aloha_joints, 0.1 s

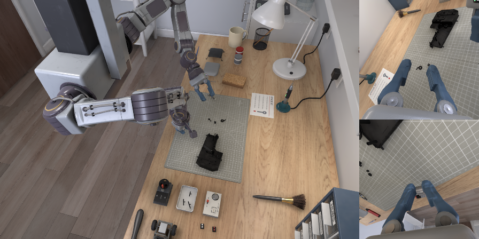R joints 108 -2 53 104 37 -4 44, 316 31 52, 4 24 -97, -48 -84 -23, 10. L joints 124 52 5 128 -30 12 -146, 385 170 125, 60 -63 -49, -74 -20 -65, 29. Torso joints 590. Base. Camera 493 -599 879, -19 62 -76, 97 25 -4
[2.163, 0.907, 0.090, 2.235, -0.531, 0.209, -2.540, 0.40, 1.888, -0.030, 0.926, 1.824, 0.639, -0.062, 0.770, 0.15, 0.590, 0.000, 0.000, 0.000]

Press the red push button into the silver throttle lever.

[2.164, 0.908, 0.089, 2.236, -0.531, 0.208, -2.541, 0.40, 1.889, -0.190, 0.890, 1.689, 0.723, -0.197, 0.708, 0.00, 0.590, 0.000, 0.000, 0.000]
